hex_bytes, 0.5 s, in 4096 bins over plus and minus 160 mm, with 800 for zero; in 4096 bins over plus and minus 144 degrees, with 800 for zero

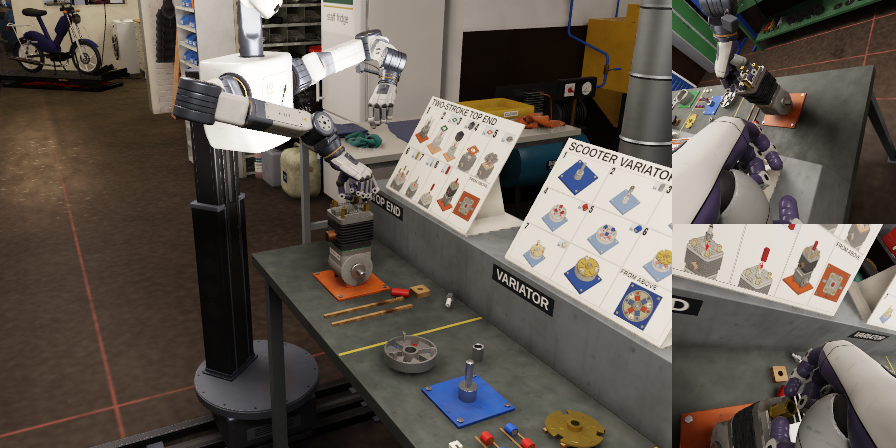R 51 571 1618, -1 100 0, 98 1 -21, 11, tips 17 29 106, 17 66 108, 6 43 74, -10 41 64, -22 40 57. L 124 465 2006, -1 100 0, 36 0 93, 15, tips 17 -26 106, 17 -68 107, 7 -43 74, -10 -40 66, -22 -40 59. Base. Camera 787, 0 36 93, 100 1 0

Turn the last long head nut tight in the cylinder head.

80380D8027FD7FB624E3580080080080080080080080080080180180E8097EF815800800800800800800D90800800800800800800800800800800800800800800800800800800
